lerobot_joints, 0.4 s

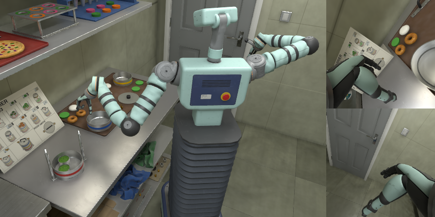R joints 103 103 -105 123 -134 63 -98, 457 -384 1169, 22 27 -94, 77 -63 0, 81, tips 13 -10 103, 18 89 104, 3 90 105. L joints -38 31 61 122 64 -109 58, 64 657 1027, -19 6 -98, -40 -91 2, 46, tips 13 1 104, 13 -79 106, 6 -37 62. Torso joints 361. Base. Camera -1141 364 1884, 81 -9 -57, -9 -100 4
{"right_j1.pos": 102.7, "right_j2.pos": 102.7, "right_j3.pos": -105.1, "right_j4.pos": 122.7, "right_j5.pos": -133.5, "right_j6.pos": 62.9, "right_j7.pos": -97.9, "right_grip.pos": 100, "right_thumb_x.pos": 12.6, "right_thumb_y.pos": -10.3, "right_thumb_z.pos": 103.3, "right_index_x.pos": 17.8, "right_index_y.pos": 89.0, "right_index_z.pos": 104.3, "right_middle_x.pos": 3.4, "right_middle_y.pos": 89.6, "right_middle_z.pos": 105.3, "left_j1.pos": -37.6, "left_j2.pos": 31.0, "left_j3.pos": 61.0, "left_j4.pos": 121.9, "left_j5.pos": 64.3, "left_j6.pos": -108.6, "left_j7.pos": 58.3, "left_grip.pos": 57, "left_thumb_x.pos": 12.7, "left_thumb_y.pos": 0.6, "left_thumb_z.pos": 104.4, "left_index_x.pos": 12.7, "left_index_y.pos": -79.1, "left_index_z.pos": 105.5, "left_middle_x.pos": 5.6, "left_middle_y.pos": -36.6, "left_middle_z.pos": 62.3, "t1.pos": 360.8, "forward.pos": 0.0, "left.pos": 0.0, "turn_left.pos": 0.0}

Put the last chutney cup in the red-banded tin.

{"right_j1.pos": 102.8, "right_j2.pos": 102.7, "right_j3.pos": -105.1, "right_j4.pos": 122.7, "right_j5.pos": -133.5, "right_j6.pos": 62.9, "right_j7.pos": -98.0, "right_grip.pos": 100, "right_thumb_x.pos": 12.6, "right_thumb_y.pos": -10.3, "right_thumb_z.pos": 103.3, "right_index_x.pos": 17.8, "right_index_y.pos": 89.0, "right_index_z.pos": 104.3, "right_middle_x.pos": 3.4, "right_middle_y.pos": 89.6, "right_middle_z.pos": 105.3, "left_j1.pos": -28.2, "left_j2.pos": 35.9, "left_j3.pos": 47.0, "left_j4.pos": 125.8, "left_j5.pos": 64.4, "left_j6.pos": -121.1, "left_j7.pos": 73.2, "left_grip.pos": 56, "left_thumb_x.pos": 12.6, "left_thumb_y.pos": -0.3, "left_thumb_z.pos": 104.4, "left_index_x.pos": 12.8, "left_index_y.pos": -79.4, "left_index_z.pos": 105.5, "left_middle_x.pos": 5.7, "left_middle_y.pos": -36.8, "left_middle_z.pos": 62.1, "t1.pos": 360.6, "forward.pos": -0.1, "left.pos": 0.0, "turn_left.pos": 0.0}
